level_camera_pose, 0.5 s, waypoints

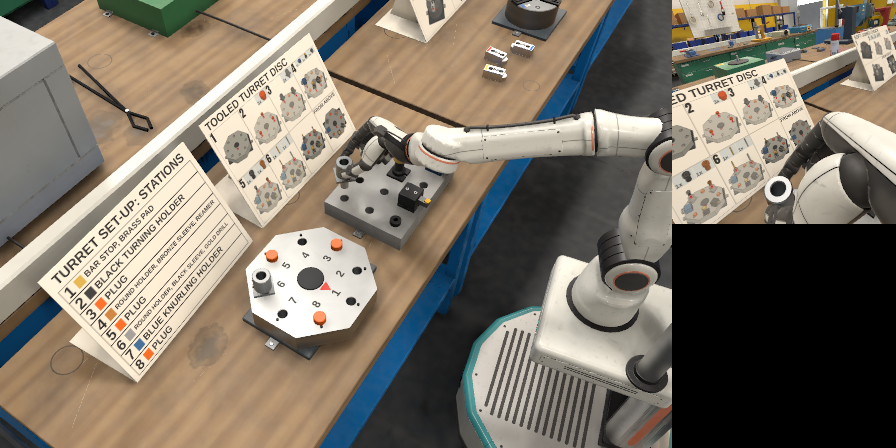R 19 1051 1020, -66 76 1, 1 0 100, 18, tips 20 39 176, 21 93 178, 10 64 89, -15 61 79, -31 59 72. Base. Camera 1223, 0 78 62, 100 1 0
R505763505434576501501500600018t500500500i500500500m500500500r500500500l500500500 B500500500

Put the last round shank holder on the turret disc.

R499762497438575478466500594003t506530491i505469489l501500500
